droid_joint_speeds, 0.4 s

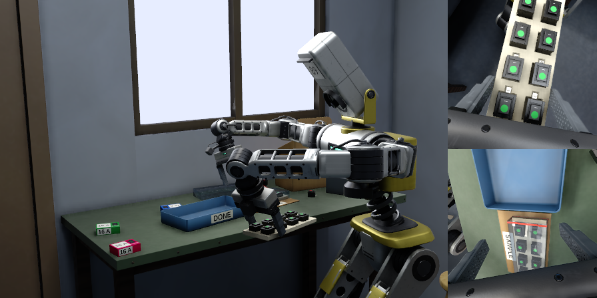R joints 100 94 -95 101 -72 105 -25, 292 -452 114, -21 27 -94, 53 -78 -34, 110. L joints 101 44 -101 84 -56 98 70, 425 203 131, -40 -23 -88, -50 87 0, 83. Torso joints 333. Base. Camera 910 1453 557, -28 -95 -16, -96 29 -3

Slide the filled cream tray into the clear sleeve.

[-0.20, -0.03, 0.05, -0.68, -0.58, 0.02, -0.19, 0.00, 0.00, 0.00, 0.00, 0.00, 0.00, 0.00, 0.00, 0.31, 0.000, 0.000, 0.000, 0.000]
